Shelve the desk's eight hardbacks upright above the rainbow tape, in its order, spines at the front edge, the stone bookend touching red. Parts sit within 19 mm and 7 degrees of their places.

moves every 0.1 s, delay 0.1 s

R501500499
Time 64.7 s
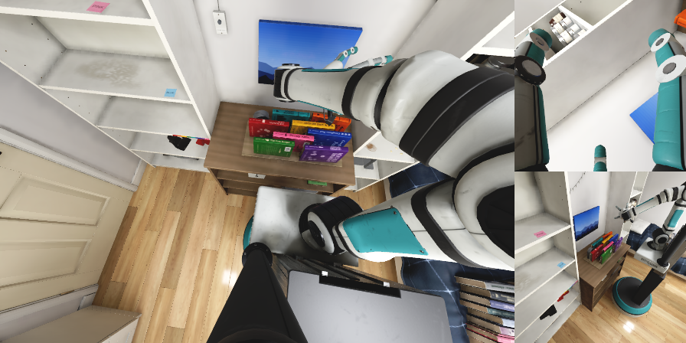C569 R575596359587532536460504592158t500410647i585472647m553573647r447573647l415472647e554523255

B500503501
B499510505
B497520510
B495530515
B494539519
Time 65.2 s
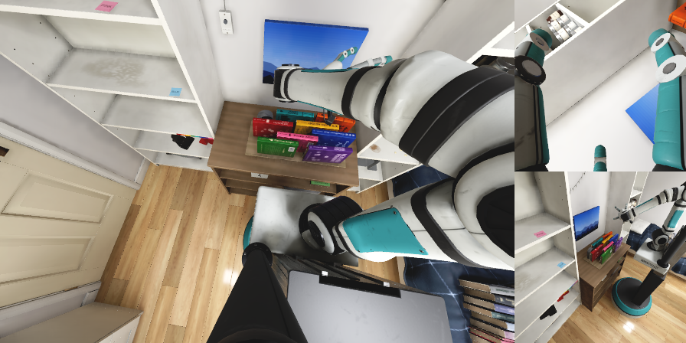C569 R575596359587532536460504592158t500410647i585472647m553573647r447573647l415472647e554524255

B493545522
R499499500 B492550524
B491553526
B491554527
B491553526
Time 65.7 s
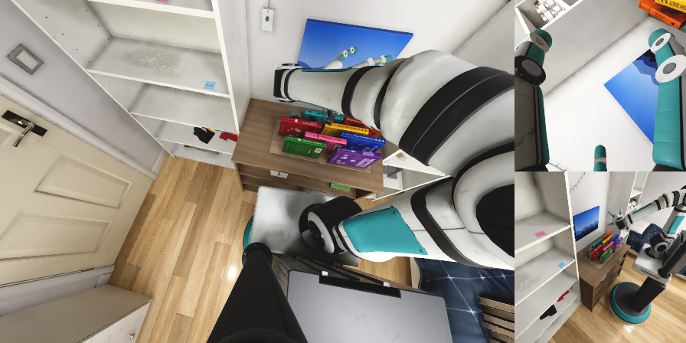C569 R575596359588532536460504592158t500410647i585472647m553573647r447573647l415472647e557524255

B492549524
B493544522
B494538519
B495530515
B497521511
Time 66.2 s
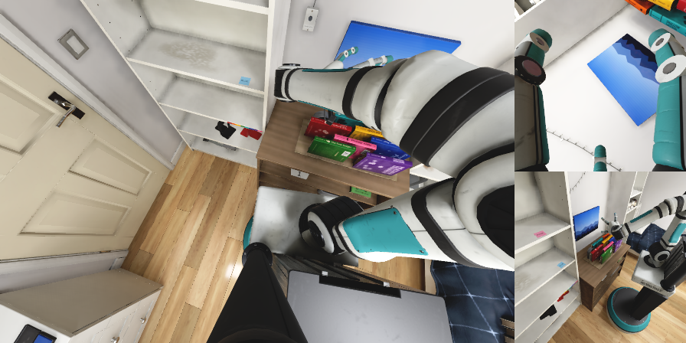C569 R576595359588532536460504592158t500410647i585472647m553573647r447573647l415472647e556523255

B498511506
hold
hold
hold
hold
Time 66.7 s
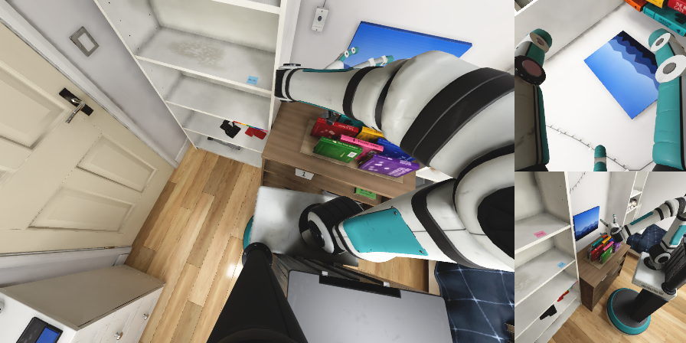C569 R576596359587532536460504592158t500410647i585472647m553573647r447573647l415472647e553524255

hold
hold
hold
hold
Ri502499499l498499499
Ri510497495l490497495
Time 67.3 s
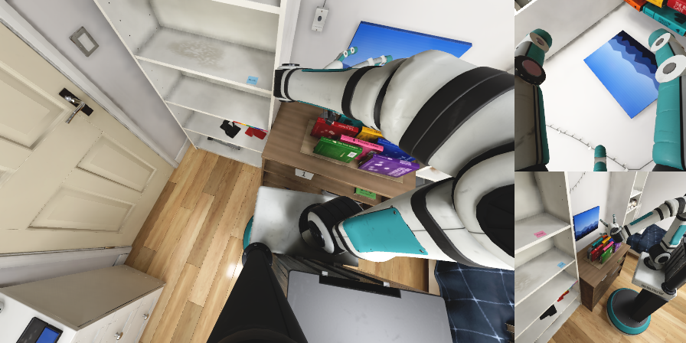C569 R575596359588532536460504592158t500410647i586472647m553573647r447573647l414472647e554523255

Ri519494490l481494489
Ri518494489l482494489
Ri517495487l484495489
Rl488496491
Ri509497492
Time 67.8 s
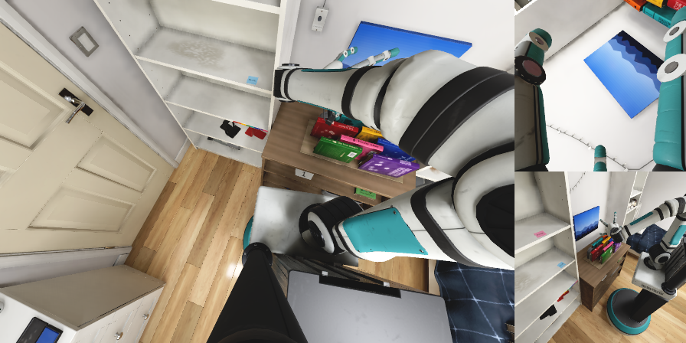C569 R575596359588532536460504592158t500410647i606466636m553573647r447573647l392465634e554523255

hold
Ri505498496
R505503500500501502500t500504500m498497500r502497500
R511509501500504505500t500507500m496494500r504494500
R519516502500507509500t500510500m494492500r506492500
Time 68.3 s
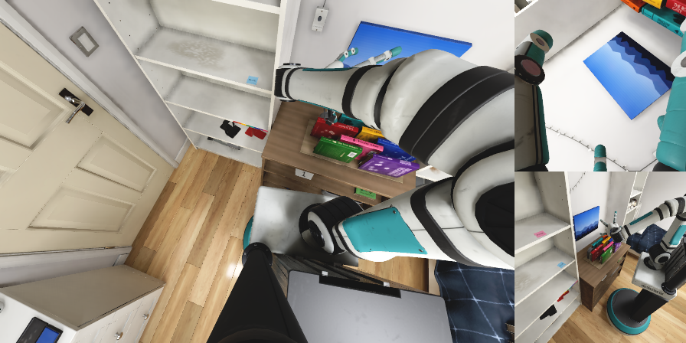C569 R576597359587534535462503592158t500413647i612463629m551571647r449571647l388464630e554523255

R526523503499509512500t500510500m494492500r506492500
R531526503499510514500t500508500m494492500r506492500
R531527503500510515500t500506500m494492500r506492500
R531526502500510515500t500505500m494491500r506491500
R531527501500510515500t500506500m494491500r506491500
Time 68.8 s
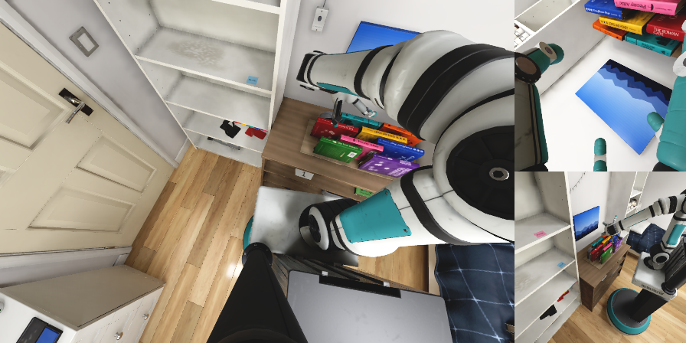C569 R590610361582554520478497598128t500426647i613463629m542558647r458558647l388464630e552523261

R531527501501510515500t500507500m494491500r506491500
R531527501501510515500t500507500m493491500r507491500
R531527501500511515500t500508500m493491500r507491500
R531527502500511515500t500508500m493491500r507491500
R531527502501510515500t500508500m493491500r507491500
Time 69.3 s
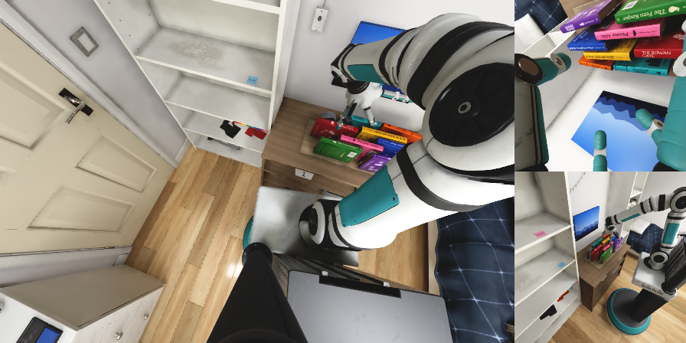C569 R606626361566575505500494600098t500437647i613463629m532544647r468544647l388464630e554524271

R531527501501510514500t500508500m493491500r507491500
R530528500501510514500t500509500m493490500r507490500
R530528501501511514500t500510500m493490500r507490500
R531528501502511514500t500510500m497495500r503495500
R531529501502511514500t500510499m497496499r503496499
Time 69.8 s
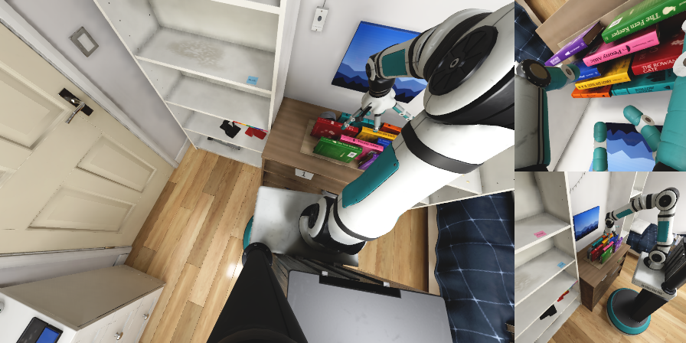C569 R621642362544590495521495598066t500452647i613463629m522530647r478530647l388464630e562528285

R530528500501510514500t500511499
R528526500501510513500t500506500
R522520500502508511500t500504500
R514513499502505507500t500501500l499500499
R507506499501502503500t500505499i498501502m497496499r503496499l501500500
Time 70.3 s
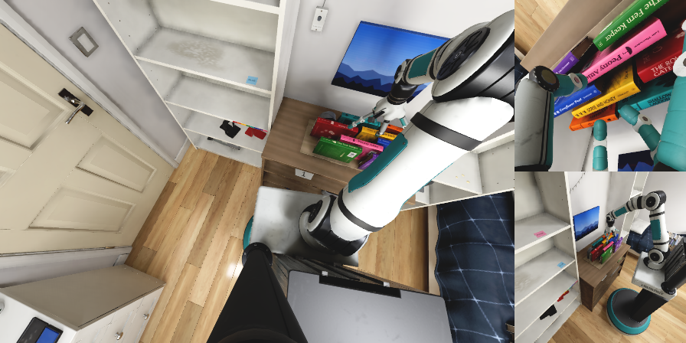C569 R634656363521598492538500592055t500463647i613463629m520528646r480528646l388464630e576536296

R502502499500501501500t500501500i501500500m500499500r500499500l499500499
Rt500502500i500500501m499499500r501499500
Ri500500499m501502501r499502501
Rl496499496
hold
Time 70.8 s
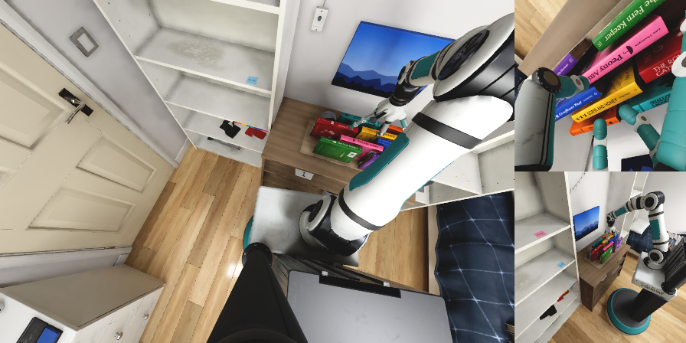C569 R636657363519598492540500592051t500466646i612464630m519527646r481527646l390464632e578537298

Ri501500500
R500498498i499500501
Ri500500501
hold
hold
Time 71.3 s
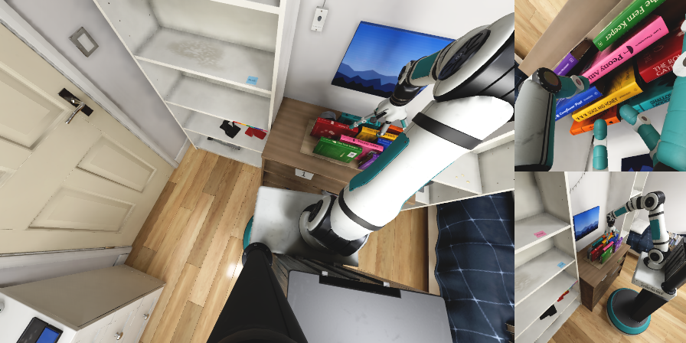C569 R636657363519598492540500592052t500466646i612464629m520528647r480528647l389464631e578537298

R496506501t500501500m499498500r501498500l498499498
R492515503t500504500m497496500r503496500
R488525505
R486531506t500500501m499499499r501499499
R485533506t500505498i499500501m497495498r503495498l499500499
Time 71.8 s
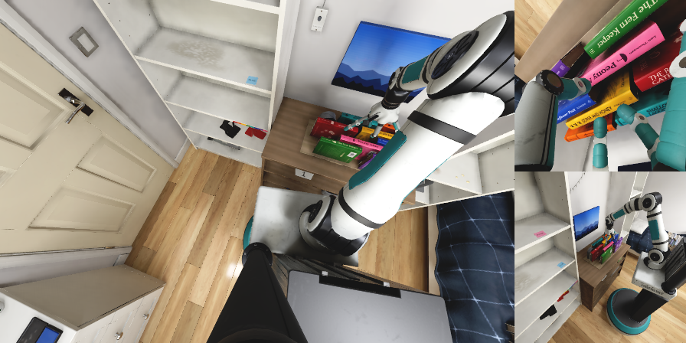C569 R632665365519598491540500592044t500469646i613463629m517524647r483524647l389464631e578539301

R487528505t500501500i500500499m500499500r500499500l498499498
R490520504t500502499i499500500m499499500r501499500
R494512502t500506498i498501502m497496498r503496498l501500500
R497505500t500511495i496501503m494493496r506493496l505502504
Rt500508497i495502504m496494497r504494497l507503506
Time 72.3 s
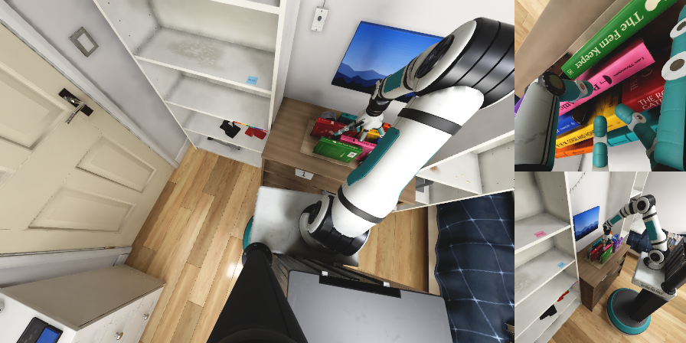C569 R627677367519598491540500592034t500475644i609465633m515521645r485521645l390464632e579544308

Rt500494503i504499496m503504502r497504502l498499498
Ri510497491l494498495
R501501499
R501509499
R501517499i504499496m501501501r499501501l496499496
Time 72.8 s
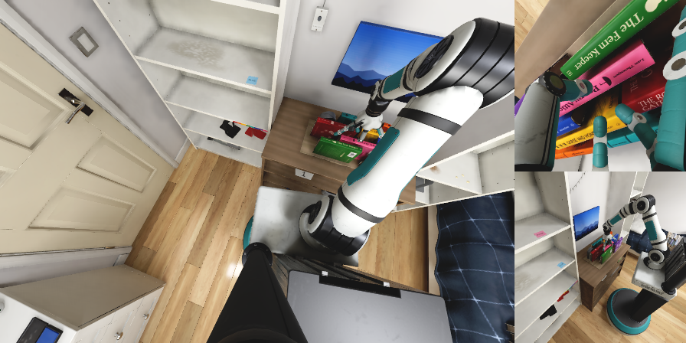C569 R627677367519598492540500592040t500472646i611464631m516522646r484522646l391465633e580544308

R503519499i502499498l496499496
R505518497
R508514496l497499498
R510511495i500500499
R510509495l497499497
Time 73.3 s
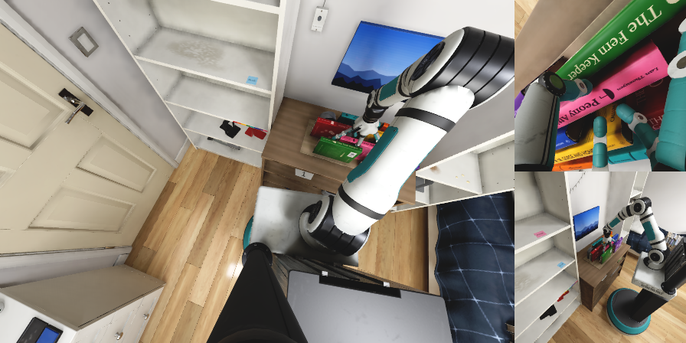C569 R629687366519598492540500592042t500471647i613463629m517523647r483523647l389464631e583549312

R509508496i501500499
R508507497i504499496
R507506497i504499496
R505504498i502499498
Ri503499497
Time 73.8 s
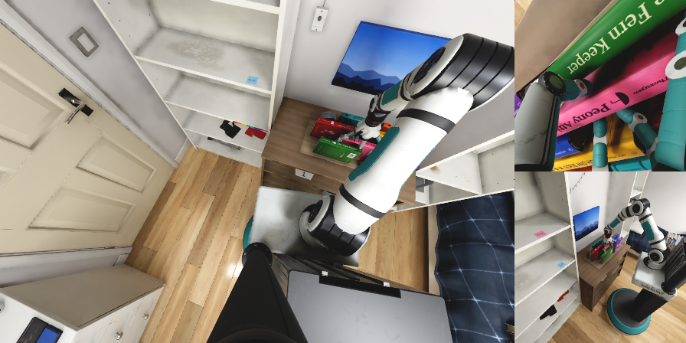C569 R634691365519598492540500592041t500471646i612464630m517523647r483523647l387463629e587552313

hold
Ri502500498
Ri502500498
Rt500502500i499500501m498498500r502498500
Rt500504500i499500501m497496500r503496500
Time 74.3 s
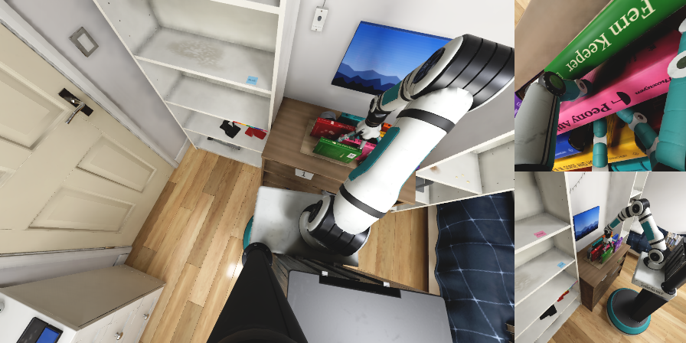C569 R634691365519598492540500592041t500471646i614463628m517523647r483523647l387463629e587553313

R501499499t500499500m497496500r503496500
Rt500498500m497496500r503495500
Rm497496500r503495500
Rm497496500r503495500
Rm497495500r504495500
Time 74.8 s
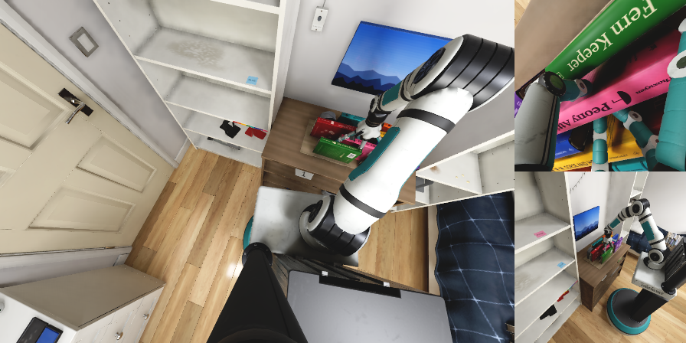C569 R634691365519598492540500592032t500471646i613463629m513517647r487517647l387463629e587553313

Rm496495499r501499499
R500499498t500502499m498498498r502497498
R500497498t500514494i498501502m493491493r507489493l503501503
R500493499t500524487i495502504m489483487r513482487l506502505
R500482499t500529483i493503506m487479485r514479484l506502505
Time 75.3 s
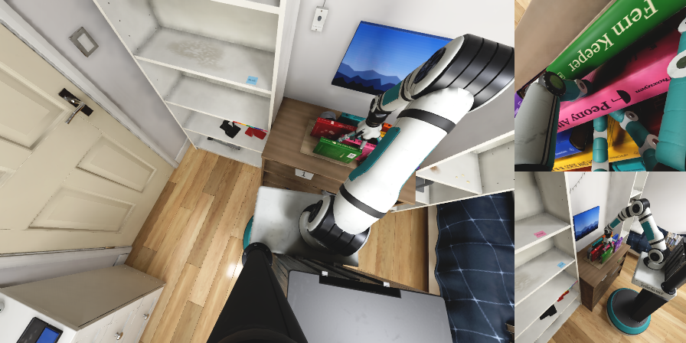C569 R634691364519598492540500592025t500472646i612463630m509514646r490515646l388464630e587552313

R499472499i494502505l506502505
R499468499i494502505m489480486r511479485l506502505
R499473500i494502505l506502505
R500483500i494502504l506502504
R500492500i494502504m491479485r510479485l506502504
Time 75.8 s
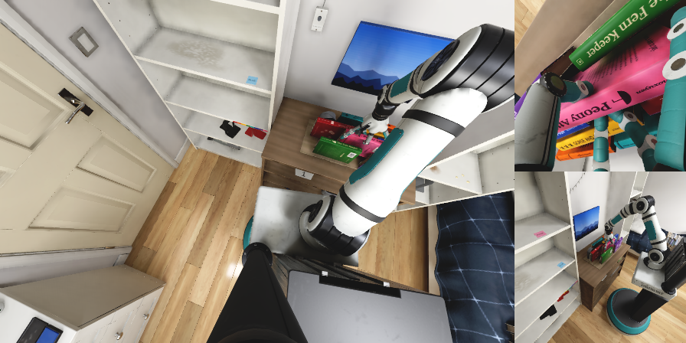C569 R634679365519598492540500592023t500473646i603466637m508514645r492514646l398467638e584546308

Ri494502504
Ri494503504m491479486l505502503
hold
Ri496502502m492478486l503501502
Ri494503503l507502503
Ri494502503l506501502
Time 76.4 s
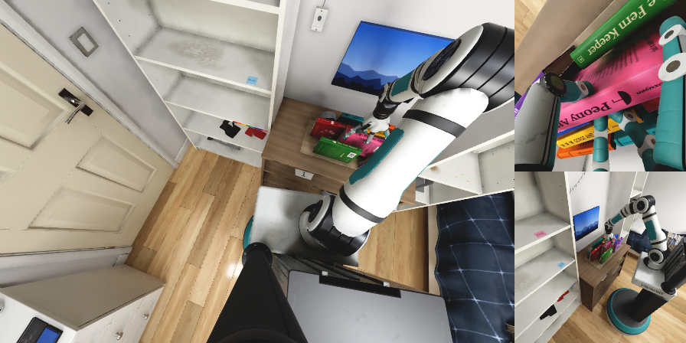C569 R634678365519598492540500592023t500473646i595468642m508514645r491514646l405470643e583546307

Ri484506507l517505507
Ri484506507l517505506
Ri484507506l517506505
Ri484509505r510478485l517507505
Ri485511504l516510504
